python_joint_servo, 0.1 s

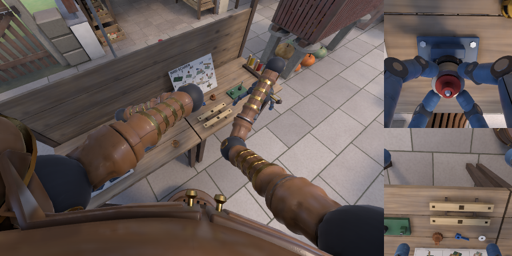R joints -29 37 46 91 -29 -116 -114, 718 -268 331, 0 0 -100, 0 100 0, 195, tips 0 -110 179, 109 0 179, 0 109 179, -109 0 179. L joints -28 70 129 106 -56 -62 85, 476 432 131, 0 0 -100, 100 -2 0, 43, tips 0 32 179, 32 0 179, -1 -31 179, -31 0 178. Torso joints 630. Base. Camera 104 11 1057, 48 8 -87, 16 -99 0
right.servo_j([-0.499, 0.645, 0.799, 1.595, -0.500, -2.021, -1.996])
right.gripper.move(0.195)
right.move_thumb(0.000, -0.110, 0.179)
right.move_index(0.109, 0.000, 0.179)
right.move_middle(0.000, 0.109, 0.179)
right.move_ring(-0.109, 0.000, 0.179)
left.servo_j([-0.487, 1.223, 2.248, 1.849, -0.977, -1.080, 1.483])
left.gripper.move(0.043)
left.move_thumb(0.000, 0.032, 0.179)
left.move_index(0.032, 0.000, 0.179)
left.move_middle(-0.001, -0.031, 0.179)
left.move_ring(-0.031, 0.000, 0.178)
torso.move(0.630)
base.move(0.000, 0.000, 0.000)

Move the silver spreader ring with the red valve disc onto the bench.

left.servo_j([-0.495, 1.247, 2.232, 1.888, -0.991, -1.100, 1.474])
left.gripper.move(0.028)
left.move_thumb(0.000, 0.020, 0.173)
left.move_index(0.012, 0.000, 0.170)
left.move_middle(0.001, -0.012, 0.170)
left.move_ring(-0.014, -0.001, 0.170)
